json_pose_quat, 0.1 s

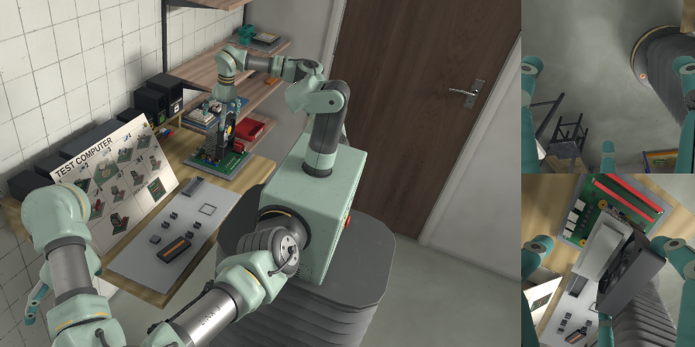R 489 -488 206, 3 0 -100, -100 2 -3, 112, tips 0 -71 146, 54 26 148, -54 26 148. L 329 427 307, 0 0 -100, 30 -95 0, 142, tips 0 82 147, 71 -41 147, -71 -41 147. Base. Camera -89 765 1011, 24 -76 -60, -92 -38 12
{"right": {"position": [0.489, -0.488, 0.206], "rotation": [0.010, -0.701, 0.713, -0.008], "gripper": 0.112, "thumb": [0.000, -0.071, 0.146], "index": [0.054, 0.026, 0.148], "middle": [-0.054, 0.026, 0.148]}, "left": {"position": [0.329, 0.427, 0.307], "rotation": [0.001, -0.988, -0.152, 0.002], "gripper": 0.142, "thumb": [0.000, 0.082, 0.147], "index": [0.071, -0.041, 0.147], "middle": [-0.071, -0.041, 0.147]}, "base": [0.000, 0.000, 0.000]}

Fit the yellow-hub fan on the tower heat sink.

{"right": {"position": [0.489, -0.489, 0.194], "gripper": 0.097, "thumb": [0.000, -0.072, 0.147], "index": [0.034, 0.023, 0.148], "middle": [-0.034, 0.023, 0.148]}, "left": {"rotation": [0.000, -0.988, -0.152, 0.002]}}
